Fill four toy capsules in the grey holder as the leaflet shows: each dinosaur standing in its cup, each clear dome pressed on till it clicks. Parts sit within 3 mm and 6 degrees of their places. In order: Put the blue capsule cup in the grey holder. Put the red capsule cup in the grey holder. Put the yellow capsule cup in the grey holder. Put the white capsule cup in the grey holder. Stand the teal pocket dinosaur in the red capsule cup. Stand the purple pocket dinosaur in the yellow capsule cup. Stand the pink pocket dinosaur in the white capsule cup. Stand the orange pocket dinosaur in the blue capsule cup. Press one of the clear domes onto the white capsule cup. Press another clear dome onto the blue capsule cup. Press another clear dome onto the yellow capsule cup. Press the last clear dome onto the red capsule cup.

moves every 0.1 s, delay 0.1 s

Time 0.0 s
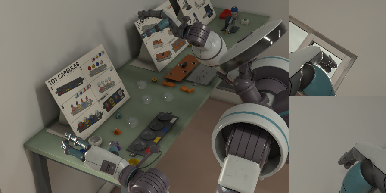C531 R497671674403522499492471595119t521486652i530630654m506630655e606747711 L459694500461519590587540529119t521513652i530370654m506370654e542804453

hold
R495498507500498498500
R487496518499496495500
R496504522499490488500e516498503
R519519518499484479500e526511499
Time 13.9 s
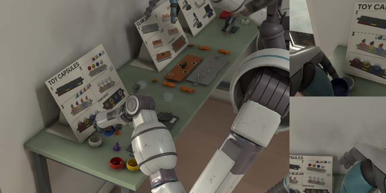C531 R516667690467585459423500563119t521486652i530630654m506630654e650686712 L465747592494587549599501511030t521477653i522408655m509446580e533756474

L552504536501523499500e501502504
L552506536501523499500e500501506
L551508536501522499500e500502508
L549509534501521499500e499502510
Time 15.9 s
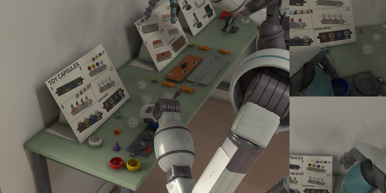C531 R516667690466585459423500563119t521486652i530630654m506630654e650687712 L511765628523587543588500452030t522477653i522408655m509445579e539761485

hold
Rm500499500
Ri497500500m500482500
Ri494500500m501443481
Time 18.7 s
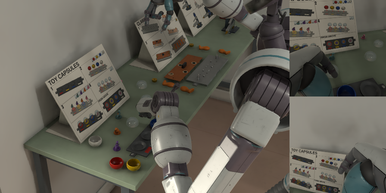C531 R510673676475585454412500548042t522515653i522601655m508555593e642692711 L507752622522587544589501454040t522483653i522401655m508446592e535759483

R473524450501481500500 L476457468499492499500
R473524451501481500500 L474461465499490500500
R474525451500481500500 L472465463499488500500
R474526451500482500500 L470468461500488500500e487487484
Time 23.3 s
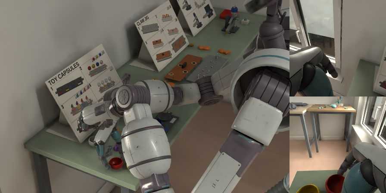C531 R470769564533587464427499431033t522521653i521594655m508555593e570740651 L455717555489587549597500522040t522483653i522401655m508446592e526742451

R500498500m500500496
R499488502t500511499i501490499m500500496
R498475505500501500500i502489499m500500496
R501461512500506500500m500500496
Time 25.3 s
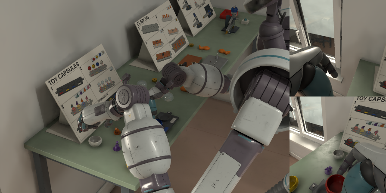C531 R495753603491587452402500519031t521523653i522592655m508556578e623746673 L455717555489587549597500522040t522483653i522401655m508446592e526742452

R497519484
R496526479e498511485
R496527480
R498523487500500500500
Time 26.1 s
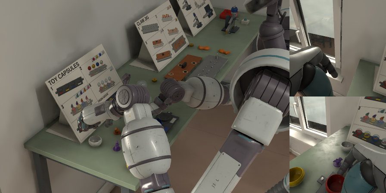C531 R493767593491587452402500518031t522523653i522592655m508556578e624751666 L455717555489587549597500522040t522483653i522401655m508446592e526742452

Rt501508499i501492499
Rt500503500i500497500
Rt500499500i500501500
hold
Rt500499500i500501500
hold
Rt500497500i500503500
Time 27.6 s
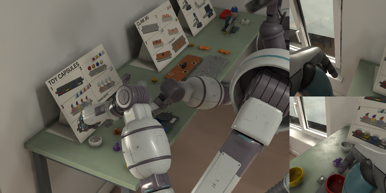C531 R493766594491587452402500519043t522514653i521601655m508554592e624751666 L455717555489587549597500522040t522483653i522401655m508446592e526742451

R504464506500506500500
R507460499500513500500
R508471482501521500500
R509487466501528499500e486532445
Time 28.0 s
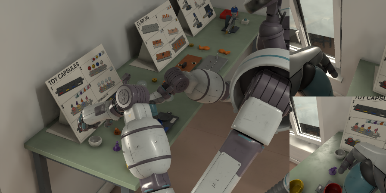C531 R495752595484587453405500531043t521514653i521601655m508554593e622751666 L455717555489587549598500522040t522483653i522401655m508446592e526742451

R509497457501532499500e484536429
R508501456501533499500e483533421 L499500499500499500500
R508504455501533499500e483527417
R507506457501532499500e483519419
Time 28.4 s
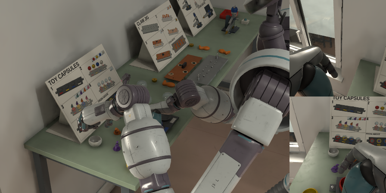C531 R498750579467587464429501570043t521514653i521601655m508554593e617765639 L455717555488587549597500523040t522483653i522401655m508446592e526742452

R506505464502526499500e486511434
R505505473502519499500e490506453 L500500500
R502503485501510500500
hold
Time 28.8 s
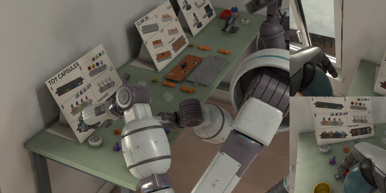C531 R500752566457588478456500590043t521514653i521601655m508554593e612770612 L455717554488587549597500523040t522483653i522401655m508446592e526742452

R500501500
hold
hold
hold
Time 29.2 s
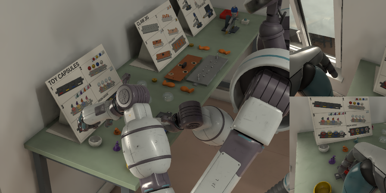C531 R500752566457588479457500590043t521514653i521601655m508554593e611770610 L455717555488587549597500523040t522483653i522401655m508446592e526742452

R492510498
R485520496
R480529494e498500497
R479532493500501500500e497500498
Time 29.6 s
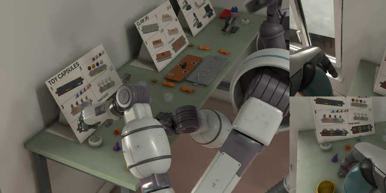C531 R496758564457588479457500590043t521514653i521601655m508554593e611770609 L455717555488587549597500523040t522483653i522401655m508446592e526742452

R483528493
R489520495
R495510497
hold
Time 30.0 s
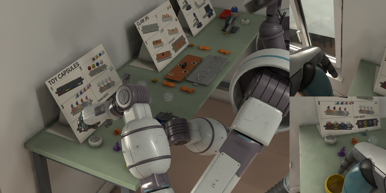C531 R489769562457588480457500590043t521514653i521601655m508554593e611771608 L455717555488587549597500523040t522483653i522401655m508446592e526742452

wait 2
Rt500502500i500498500 L500500500
Rt500505500i500495500
Rt500505500
Rt500505500i500495500
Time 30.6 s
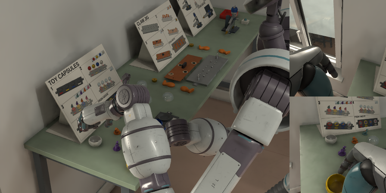C531 R489769562457588480457500590039t522517653i521598655m508554593e611771608 L455717555488587549597500523040t522483653i522401655m508446592e526742452

Rt500504500i500495500
Rt500504500i500495500
Rt500503500i501495500
Rt500501500i500497500
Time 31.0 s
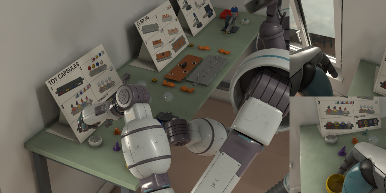C531 R489769562457588480457500590033t521521653i522594655m508554593e611771608 L455717555488587549597500523040t522483653i522401655m508446592e526742452

Rt500505499i500494499m500500497
Rt501510499i501490499m500499496
R500499500
R502489501t501512498i502489498m500500496
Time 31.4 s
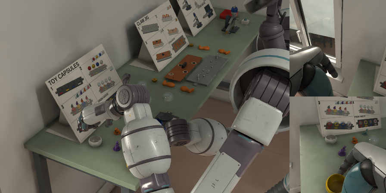C531 R489769562457588480457500590031t521522653i522592655m508554590e611771608 L455717555488587549597500523040t522483653i522401655m508446592e526742452

R504477503500499500500i502488498m500500496e492498501
R507464509500497500500m500500496e488497507
R509458518500495500500m500500496e489496515
R511465534500489500500e500495534
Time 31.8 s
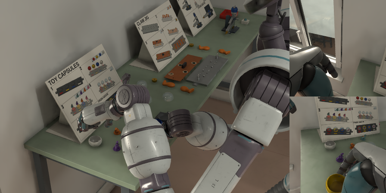C531 R491757564457588478455500589029t522523653i522591655m508553585e608770609 L455717555488587549597500523040t522483653i522401655m508446592e526742452

R513478548500484499500t501511499i501489498m500500496e514493554
R514489557500481500500e527490568
R513495559500480500500m500501497e535484573
R513501559500480500500e541478574
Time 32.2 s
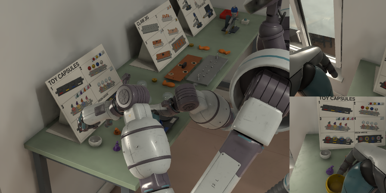C531 R497749584464588470436500576030t522522653i522591654m509554581e613767629 L455717555488587549597500523040t522483653i522401655m508446592e526742452

R513504558500480500500e545471574
R512512555500479500500m500501499e548467570
R510520550499481501500e547466559
R504530529499488501500e535480531
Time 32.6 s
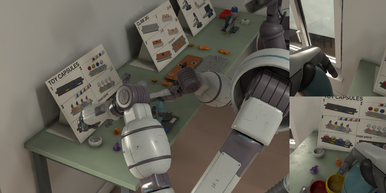C531 R503753607475589461416500554030t522522653i522591654m508555579e630756659 L455717555488586549597500523040t522483653i522401655m508446592e526742452

R498536507499495501500
R496531496
R499521497
R500509500
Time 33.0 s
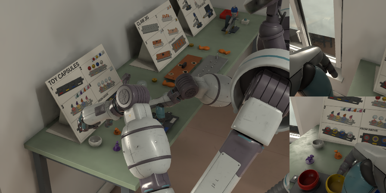C531 R503765611477588458412500547031t522522653i522591654m508555579e640752666 L455717555488587549597500523040t522483653i522401655m508446592e526742452

R501504501
hold
hold
Rt501509499i501492499
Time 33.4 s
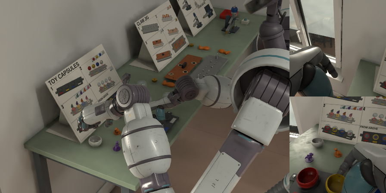C531 R503767611477588458412500548031t522522653i522591654m508555579e642752665 L455717555488587549597500523040t522483653i522401655m508446592e526742452

Rt500503500i500497500
Rt500499500i500501500
hold
Rt500499500
Ri500501500
Rt500497500i500503500
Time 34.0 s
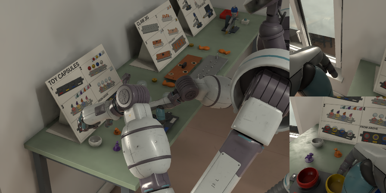C531 R503767611477588458412500548034t521520653i522593655m508555579e642752665 L455717555488587549597500523040t522483653i522401655m508446592e526742452

Rt500494500i500508500m500499504
Rt500494500m500499508
Rt500497500m500498509
Rm500500508
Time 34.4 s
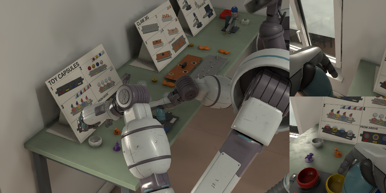C531 R503767611477588458412500548042t521515653i522600655m508554585e642752665 L455717555488587549597500523040t522483653i522401655m508446592e526742452

Rm500500506
R500498501m500501504
R502489504
R503477508500501500500
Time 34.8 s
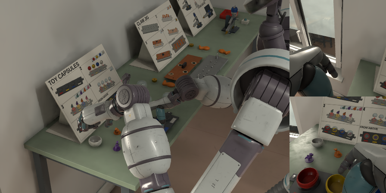C531 R503766611477588458412500548043t521515653i522601655m508554592e642752665 L455717555488587549597500523040t522483653i522401655m508446592e526742452

R497464508500506500500m500500501
R487459505500512499500e467503497
R470469495500521499500e444506490
R454484485500529500500e426504485
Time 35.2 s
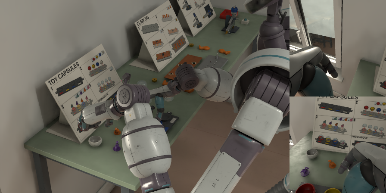C531 R500751614472588461419500558043t521515653i522601655m508554593e635752666 L455717555488587549597500523040t522483653i522401655m508446592e526742452

R447496479500532500500e420508470
R446499478500532500500e423512451
R447504477500532500500e427512436
R447506476501532501500e429502440
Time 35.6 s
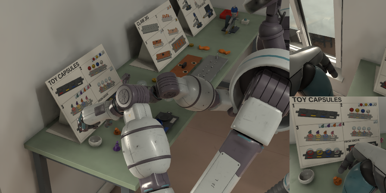C531 R477750607458588476453501588043t521515653i522601655m508554593e605755653 L455717555488587548597500523040t522483653i522401655m508446592e526742452

R455507479501527501500e442496451
R467506484501520500500e458495461
R482504491501511500500
hold
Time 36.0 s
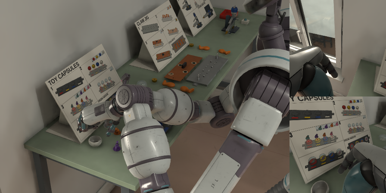C531 R460753600452588492485501599043t521515653i522601655m508554593e581755632 L455717555488587548597500523040t522483653i522401655m508446592e526742452

hold
hold
R491510500
R482520500
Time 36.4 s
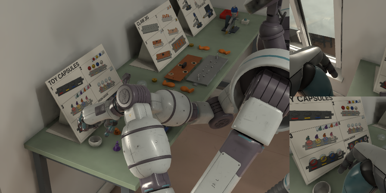C531 R460753600452587493487500599043t521515653i522601655m508554593e579755630 L455717555488587549597500523040t522483653i522401655m508446592e526742452

R477529500
R477532500e495499493
R482528499e496499495
R488519499e497499496
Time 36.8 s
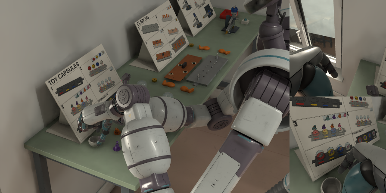C531 R450765600452588494487500599043t521515653i522601655m508554593e577755627 L455717555488587549597500523040t522483653i522401655m508446592e526742452

R494510499e499500498
hold
R500501500
hold
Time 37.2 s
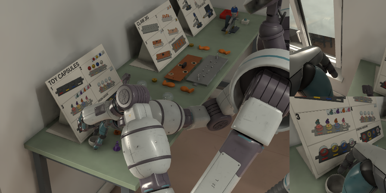C531 R448768599452587494487500599043t521515653i522601655m508554593e576755626 L455717555488587549597500523040t522483653i522401655m508446592e526742452

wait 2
Rt500503500i500497500
Rt500505500i500495500
hold
Rt500504500i500495500
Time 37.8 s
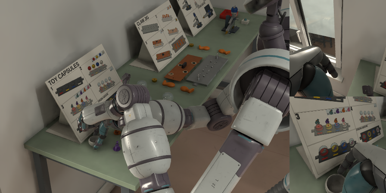C531 R448769599452587493486500599038t521518653i522598655m508554593e577755626 L455717555488587549597500523040t522483653i522401655m508446592e526742452

Rt500504500i500495500
Rt500504500i500495500
Rt500499500i499500500
Rt500503499i500497499m500500499
Rt501507499i501492499m500500496
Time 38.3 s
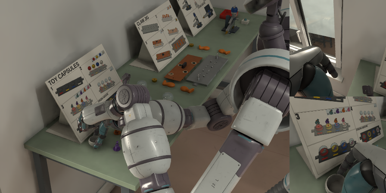C531 R448769599452587493487500599033t521521653i522594655m508554593e577755626 L455717555488587549597500523040t522483653i522401655m508446592e526742452

Rt501511499i502490499
R501493500i501491499m500500496
R503480501t500511499i501490499m500500496
R510466504500499500500i501489499m500500496e497496508
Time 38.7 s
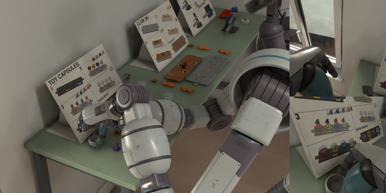C531 R448768600452587493486500599031t522522653i522592654m509554589e576755626 L455717555488587549597500523040t522483653i522401655m508446592e526742452

R519457509500496500500m500500496e502495519
R531460518500491500500m500500496e516498533
R542471529500486500500e535501546
R550484536500482499500m500500496e552501555
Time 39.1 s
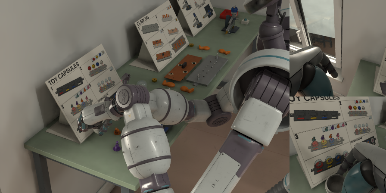C531 R456752603452587491480500598030t521522653i522592655m509554584e579753634 L455717554488586549597500523040t522483653i522401655m508446592e526742452

R552491538500480499500e562497559
R552495538500480500500e568491560
R553498537500480500500m500501498e573485559
R552500537499480500500e576477558
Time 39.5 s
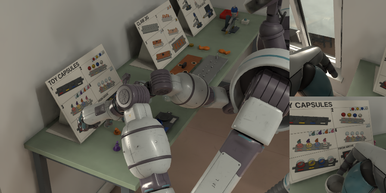C531 R477747618456587479455499589030t521522653i522592655m509554580e603752658 L455717555488586549597500523040t522483653i522401655m508446592e526742452

R551502537499480499500e578467556
R549503536499481500500e578458552
R547504534499481500500e575450548
R546508531499482500500e572443544
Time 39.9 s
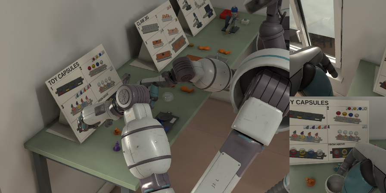C531 R499748633464588468432499574031t521522653i522592655m509555578e635740681 L455717555488586549597500523040t522483653i522401655m508446592e526742452

R544511530499483500500
R542515529499483500500
R530526519499487500500
R514538505499492500500
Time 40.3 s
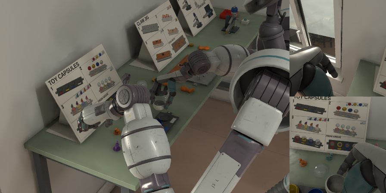C531 R518753646473588460416500554031t521522653i522592655m509555578e663715697 L455717555488586549597500523040t522483653i522401655m508446592e526743452

R504537498
R500525498
R500512499500499500500
hold
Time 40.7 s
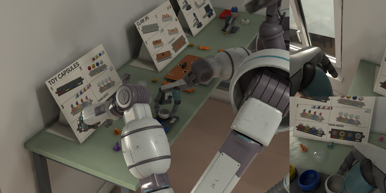C531 R522766646476587457412500548031t521522653i522592655m509555578e668714696 L455717555488587549597500523040t522483653i522401655m508446592e526743452

hold
R500501500
Rt501509499i501491499
Rt500504500i500496500
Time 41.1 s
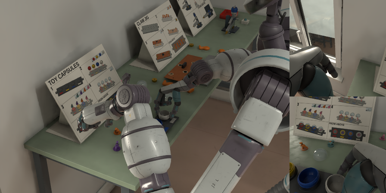C531 R522767646477587457412500548031t521522653i522592655m509555578e668714696 L455717555488587549597500523040t522483653i522401655m508446592e526742452

Rt500499500i500501500
hold
Rt500499500
Rt500499500i500500499
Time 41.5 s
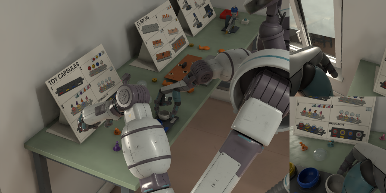C531 R522767646477587457412500548033t521521653i522594655m509555578e668714696 L455717555488587549597500523040t522483653i522401655m508446592e526742452

Rt500498500i500502500
Rt501494500i500507500m500499503
Rm500500507
Rt501498500i500503500m500501508
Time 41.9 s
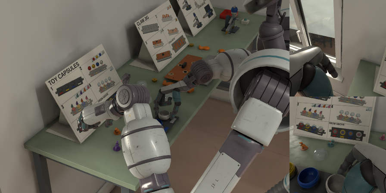C531 R522767646477587457412500548037t521518653i522596655m509555579e668714695 L455717555488587549597500523040t522483653i522401655m508446592e526742452

Rm500500508
R501494502t500501500m500500507
R503486505m500499505
R505474510m500499503
